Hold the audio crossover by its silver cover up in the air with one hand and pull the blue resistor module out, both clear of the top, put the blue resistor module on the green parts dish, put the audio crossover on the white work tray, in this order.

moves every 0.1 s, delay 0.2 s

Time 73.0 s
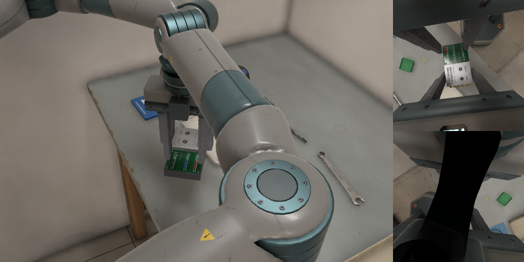C541 R495645386500600500599500484056e519582304 L497654404496597475401500516075e418582442

R499499498500500500460
R499499498500500500460
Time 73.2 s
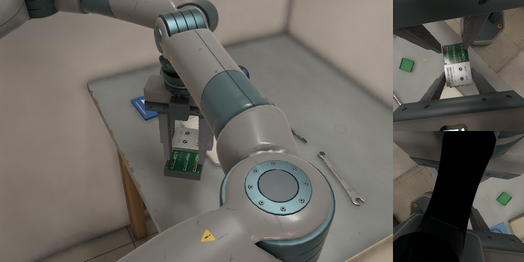C541 R495645386500600500599500484056e519582304 L497654404496597475401500516075e418582442

R499499498500500500460
R500499499500500500489
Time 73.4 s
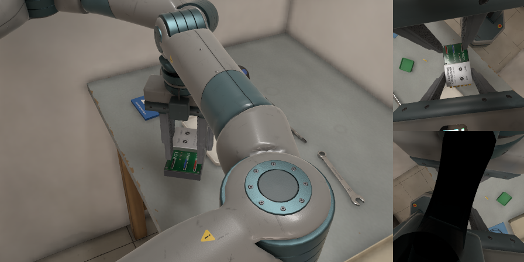C541 R495645386500600500599500484020e519582304 L497654404496597475401500516075e418582442

hold
R500500499
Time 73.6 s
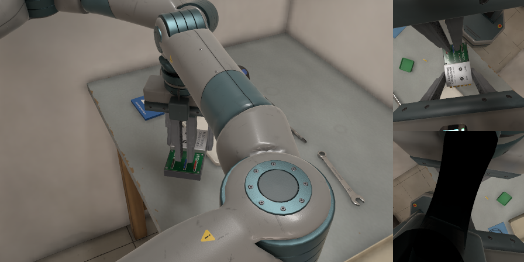C541 R495645386500600500599500484008e519582304 L497654404496597475401500516075e418582442

R499502499
R499505498
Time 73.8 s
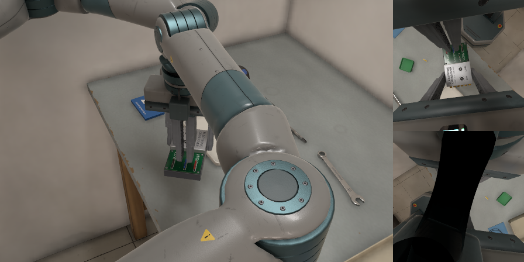C541 R495645386500600500599500484008e519582304 L497654404496597475401500516075e418582442

R499506498
R500507499
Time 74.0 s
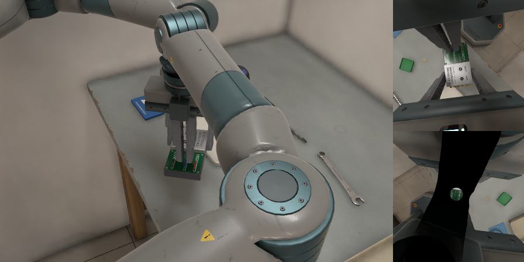C541 R495646386500600500599500484008e519582304 L497654404496597475401500516075e418582442

R500506499500500501500
R499505499
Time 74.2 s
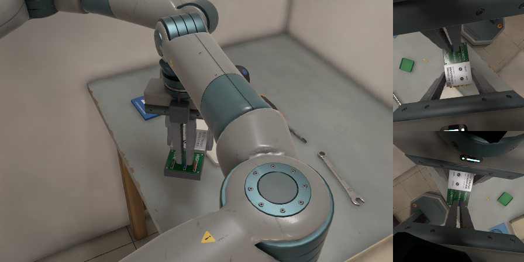C541 R495647386500600500599500484008e519583304 L497654404496597475401500516075e418582442

R499503498
hold
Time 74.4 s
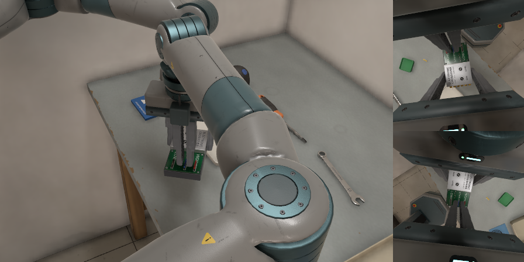C541 R495648386500600500599500484008e519584304 L497654404496597475401500516075e418582442

hold
hold
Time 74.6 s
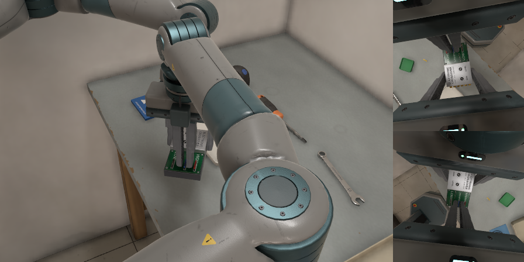C541 R495649386499600500599501484008e519584304 L497654404496597475401500516075e418582442

R500500499500500499500
hold
hold
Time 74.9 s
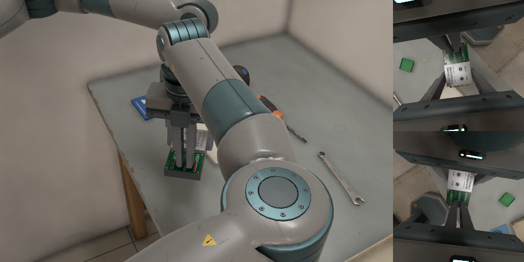C541 R495649386500600500599500484008e519584304 L497654404496597475401500516075e418582442

hold
R499500499500500500492
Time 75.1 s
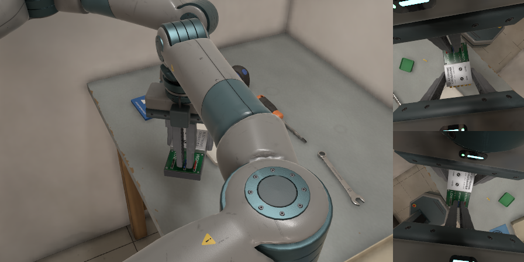C541 R495649386500600500599500484008e519584304 L497654404496597475401500516075e418582442

hold
hold
hold
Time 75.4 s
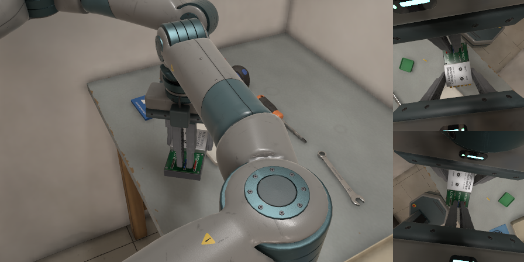C541 R495649386500600500599500484002e519584305 L497654404496597475401500516075e418582442

R500499499
R500497499
R500496499
R499495499
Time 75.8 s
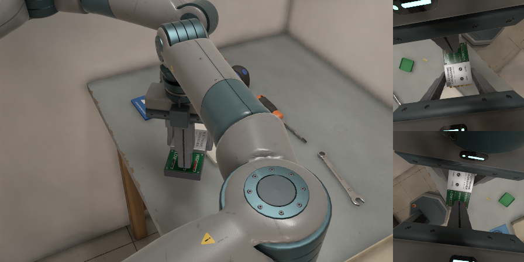C541 R495649386500600500599500484002e519584305 L497654405496597475401500516075e418582442

R499494499
R499494499
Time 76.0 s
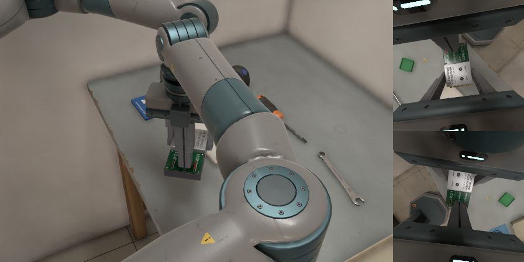C541 R495649386500600499599500484002e519584305 L497654404496597474401500516075e418582442

R500493499
R500493499
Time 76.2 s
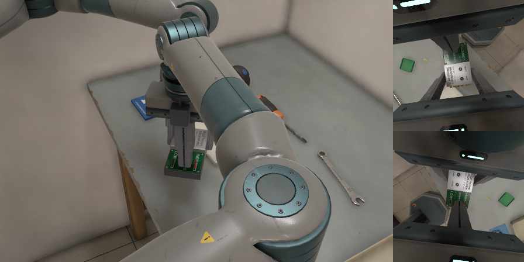C541 R495648386500600499599500484002e519584305 L497654404496596474401500517075e418582442

R500492499
R499491499
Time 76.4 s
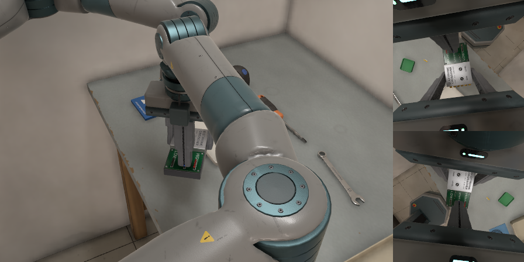C541 R495648386500600499599500484002e519584305 L497653404496596473401500517075e417582442

R499490499
R499491499
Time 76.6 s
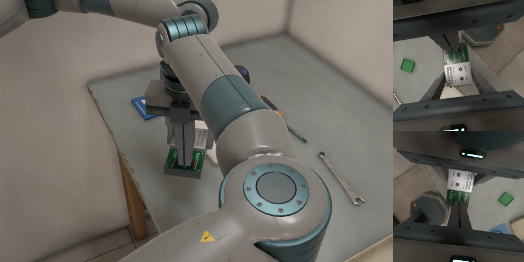C541 R495647386500600499599500484002e519583305 L497653404496596473401500517075e417582442

hold
hold
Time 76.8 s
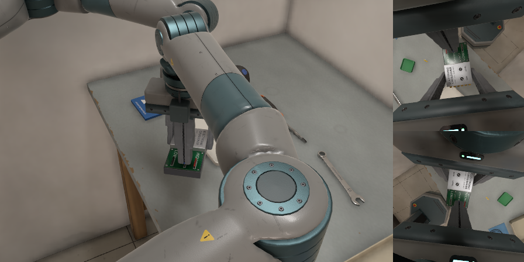C541 R495645386500600500599500484002e519582305 L497654404496597474401500516075e418582442

hold
hold
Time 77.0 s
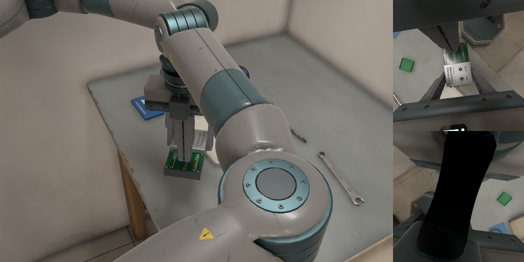C541 R495645386500600500599500484002e518582305 L497654404496597475401500516075e418582442

hold
hold
R499500498
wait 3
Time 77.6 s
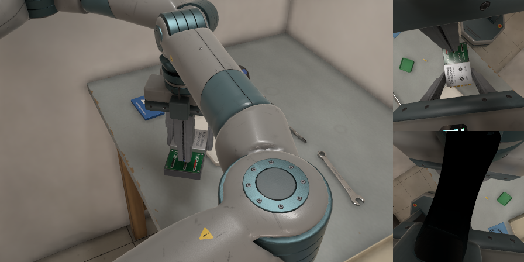C541 R495645386500600500599500484002e519582305 L497654404496597475401500516075e418582442

R500497498
R500494498
R499490494
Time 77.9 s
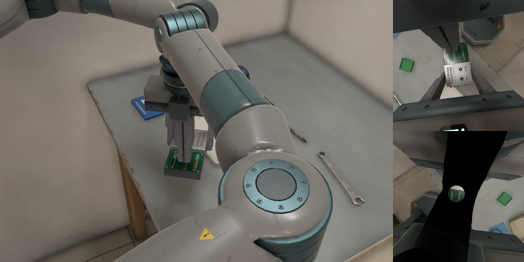C541 R495645386500600500599500484002e519582305 L497654404496597475401500516075e418582442

R498488489 L500498499
R501489481501502500500 L501498503500498500500
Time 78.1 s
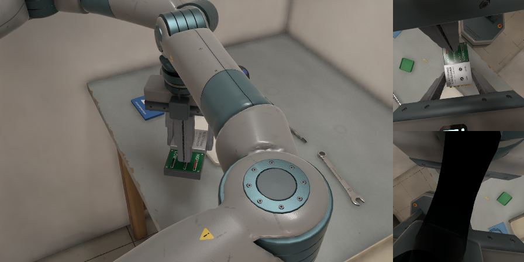C541 R495644386500600500599500484002e519581304 L497654404496597475401500516075e418582442

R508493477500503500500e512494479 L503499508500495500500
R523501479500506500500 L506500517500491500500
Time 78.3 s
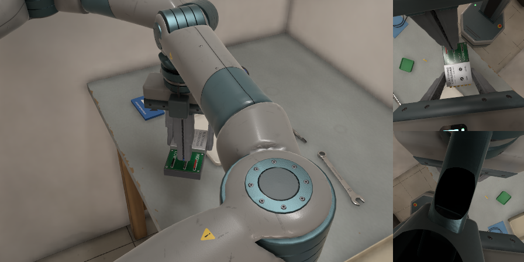C541 R495642384500600500599500484002e520580302 L497654405496597475401500516075e418582442

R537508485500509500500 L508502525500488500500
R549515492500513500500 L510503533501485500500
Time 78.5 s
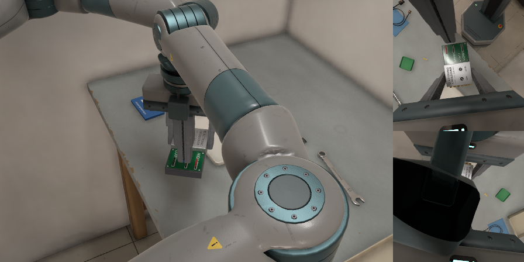C541 R497641380501600500598500481002e522579298 L498654406497597475401500513075e417582443

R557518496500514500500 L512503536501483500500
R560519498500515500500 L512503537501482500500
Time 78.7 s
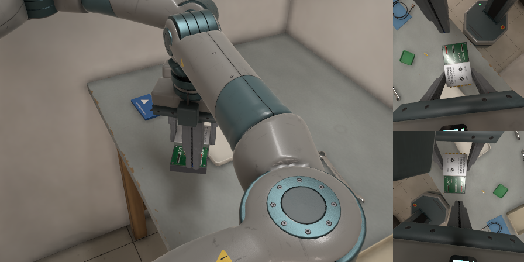C541 R504643378500600500597500476002e524581295 L499655411498597474400500505075e416583443

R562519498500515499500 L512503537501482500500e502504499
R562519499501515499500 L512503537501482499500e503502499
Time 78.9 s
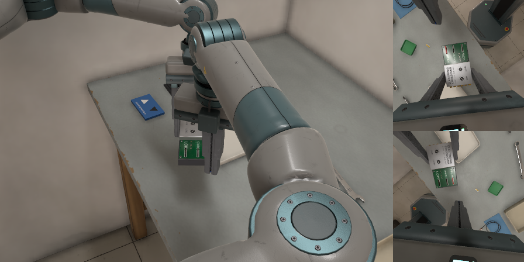C541 R516648378499600500594500465002e526583293 L502656420501597475400500492075e416584443

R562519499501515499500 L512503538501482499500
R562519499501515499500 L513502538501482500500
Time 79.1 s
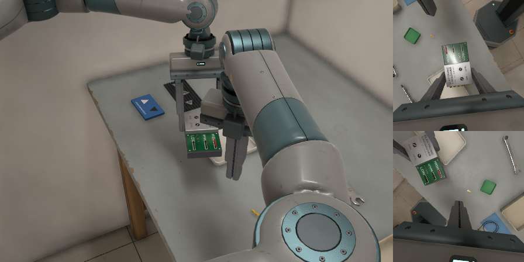C541 R527651378499600500590500457002e526585293 L504657426504597476402500481075e416584443

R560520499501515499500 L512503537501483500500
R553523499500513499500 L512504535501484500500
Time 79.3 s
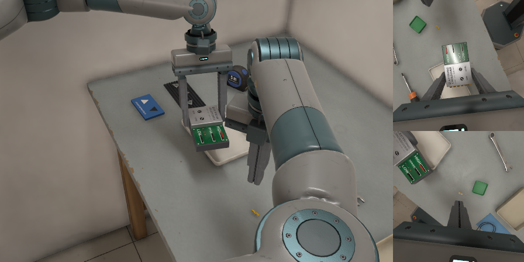C541 R538654378499600500586501449002e526587294 L507658433507597476404500471075e417584443

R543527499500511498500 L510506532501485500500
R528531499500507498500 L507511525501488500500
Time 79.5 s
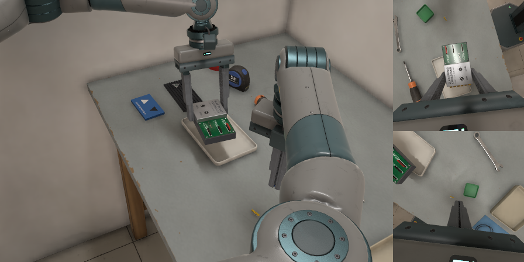C541 R548659378499600500581501442002e524590296 L509659440509597478408500461075e418585443

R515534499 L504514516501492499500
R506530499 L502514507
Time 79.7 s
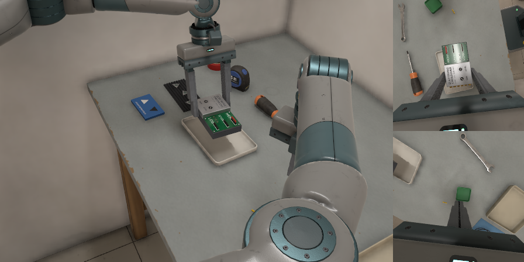C541 R553662379499600500578501438002e523593299 L510660444510597478410499455075e419587442

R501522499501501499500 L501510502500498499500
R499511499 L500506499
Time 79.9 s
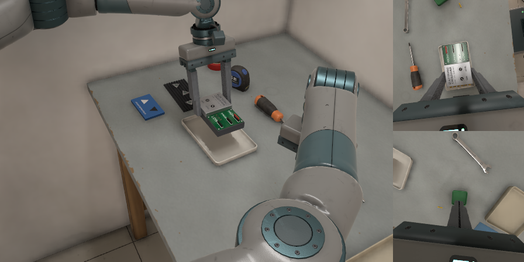C541 R556668379500600500577500437002e522596300 L511663447511597479413500452075e420589442

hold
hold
